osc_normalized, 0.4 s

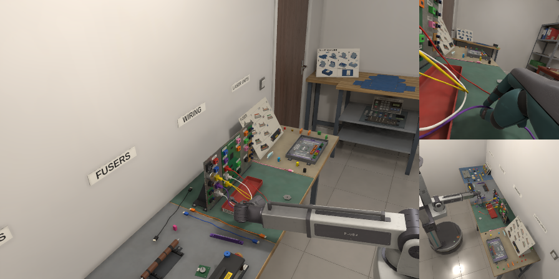R 673 -216 896, 21 -53 -82, -58 -75 33, 0, tips 15 41 123, 17 56 121, 6 36 83, -9 31 76, -18 31 68. Base. Camera 373 1015 1964, 34 -81 -47, -93 -35 -6

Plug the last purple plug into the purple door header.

[0.013, -0.027, -0.036, 0.023, -0.020, -0.014, 1.00, 0.000, 0.000, 0.000, 0.000, 0.000, 0.000, 0.006, -0.002, 0.003, 0.000, 0.000, 0.000, 0.000, 0.000, 0.000, 0.000, 0.000, 0.000]
